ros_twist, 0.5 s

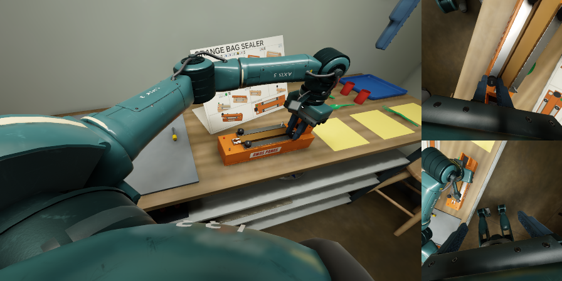R 412 -65 384, 0 0 -100, 0 -100 0, 110. L 555 39 88, 0 1 -100, 50 87 1, 20. Base. Head 34 46. Camera 96 46 437, 57 39 -72, 57 -82 0

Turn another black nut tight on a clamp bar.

right_twist: {linear: {x: 0.000, y: 0.000, z: 0.000}, angular: {x: 0.00, y: 0.00, z: 0.00}}
right_gripper: {position: 0.110}
left_twist: {linear: {x: -0.001, y: 0.001, z: 0.000}, angular: {x: 0.00, y: 0.00, z: 0.94}}
left_gripper: {position: 0.035}
cmd_vel: {linear: {x: 0.000, y: 0.000}, angular: {z: 0.000}}
head: {pan: 0.00, tilt: 0.00}
